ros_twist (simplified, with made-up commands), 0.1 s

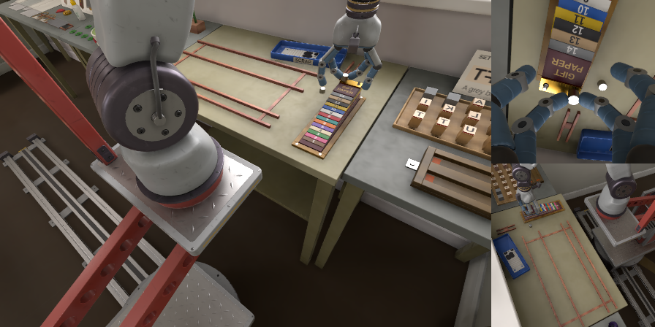R 731 -152 855, 0 0 -100, -32 95 0, 82, tips 18 -49 147, 18 50 147, -18 14 144, -18 -13 145. Base. Camera 175 -313 1225, 43 44 -78, 60 -79 -11

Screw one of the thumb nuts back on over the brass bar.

twist: {linear: {x: 0.003, y: 0.037, z: 0.000}, angular: {x: 0.05, y: -0.01, z: -2.04}}
gripper: {position: 0.083}
thumb: {thumb_x: 0.000, thumb_y: 0.000, thumb_z: 0.000}
index: {index_x: 0.000, index_y: 0.000, index_z: 0.000}
middle: {middle_x: 0.000, middle_y: 0.000, middle_z: 0.000}
ring: {ring_x: 0.000, ring_y: 0.000, ring_z: 0.000}
cmd_vel: {linear: {x: 0.000, y: 0.000}, angular: {z: 0.00}}
